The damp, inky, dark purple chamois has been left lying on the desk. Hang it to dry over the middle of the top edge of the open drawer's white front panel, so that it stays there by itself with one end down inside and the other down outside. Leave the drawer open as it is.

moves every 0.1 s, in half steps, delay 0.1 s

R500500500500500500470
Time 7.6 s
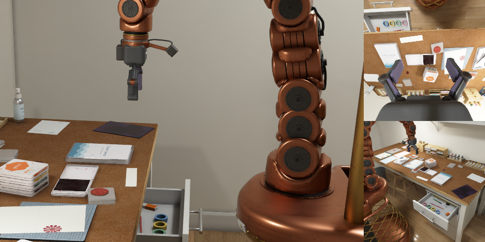C517 R473598619500600500496500400096e524508604

R499504522500494500500
R499514557502484500500
R499522592502474500500
R499526613504468499500
R499528623504466499500
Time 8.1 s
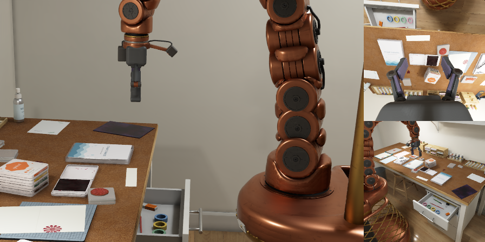C517 R473601633500600501510501400074e523510612

R498530627504464499500
R500530627504464499500
R500532625506464499500
R498530627506464499500
R498530627506464499500
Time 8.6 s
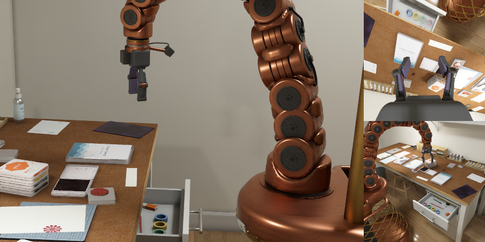C517 R472610668500600504544503410066e519520640

R498532627507464497500
R498530627507464497500
R498532627506464499500
R498536625504464499500
R500542619505466497500
